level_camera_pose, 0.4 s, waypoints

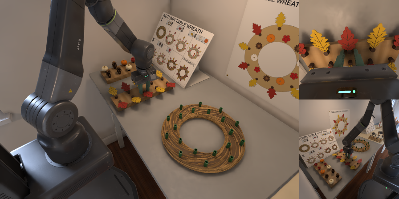R -46 576 700, -4 100 6, -86 0 -52, 28. Base. Camera 618, -2 67 74, 100 3 0
R489644425496600506414500448028 B500500500

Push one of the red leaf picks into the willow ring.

R489644425496600506414500448010
